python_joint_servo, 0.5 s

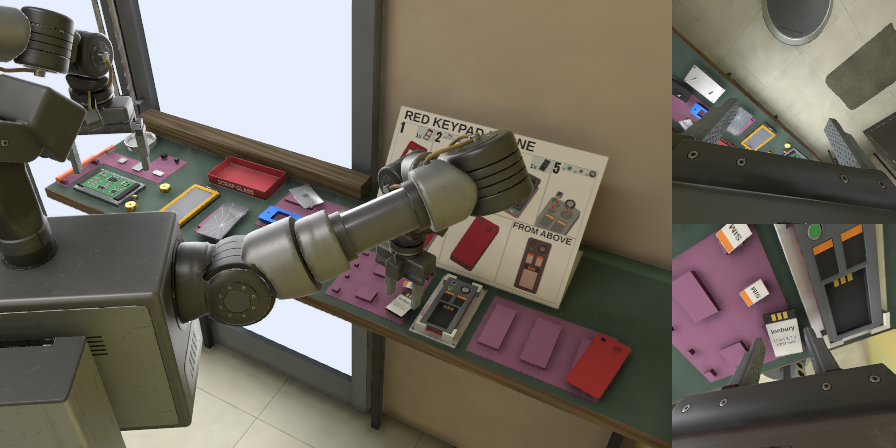R joints -11 112 -15 124 -57 4 -11, 311 -543 39, 0 0 -100, -70 -71 0, 50. L joints 155 -2 -118 103 -39 56 -154, 386 -15 331, 0 0 -100, 0 100 0, 110. Torso joints 801. Base. Camera -608 -363 941, 79 -4 -61, -6 -100 -1
right.servo_j([-0.187, 1.954, -0.260, 2.165, -0.988, 0.067, -0.193])
right.gripper.move(0.050)
left.servo_j([2.705, -0.043, -2.063, 1.806, -0.681, 0.972, -2.689])
left.gripper.move(0.110)
torso.move(0.801)
base.move(0.000, 0.000, 0.000)

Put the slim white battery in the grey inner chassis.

right.servo_j([-0.216, 1.935, -0.248, 2.156, -0.984, 0.047, -0.200])
